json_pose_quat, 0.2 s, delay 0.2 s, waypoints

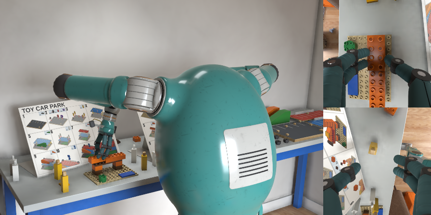R 394 -259 155, 0 0 -100, -100 -9 0, 57, tips 0 -38 146, 12 37 147, -12 37 146. L 439 215 87, -14 36 -92, 99 1 -15, 26, tips 0 21 146, 12 -21 146, -12 -23 147. Base. Camera -1074 863 714, 82 -51 -25, -53 -85 3
{"right": {"position": [0.394, -0.259, 0.155], "rotation": [0.001, -0.739, 0.674, 0.001], "gripper": 0.057, "thumb": [0.000, -0.038, 0.146], "index": [0.012, 0.037, 0.147], "middle": [-0.012, 0.037, 0.146]}, "left": {"position": [0.439, 0.215, 0.087], "rotation": [0.182, -0.701, -0.685, -0.078], "gripper": 0.026, "thumb": [0.000, 0.021, 0.146], "index": [0.012, -0.021, 0.146], "middle": [-0.012, -0.023, 0.147]}, "base": [0.000, 0.000, 0.000]}

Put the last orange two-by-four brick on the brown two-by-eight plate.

{"right": {"position": [0.395, -0.258, 0.154], "index": [0.012, 0.036, 0.147]}, "left": {"position": [0.439, 0.213, 0.079], "rotation": [0.174, -0.699, -0.689, -0.078], "gripper": 0.011, "thumb": [0.000, 0.015, 0.144], "middle": [-0.012, -0.016, 0.145]}}
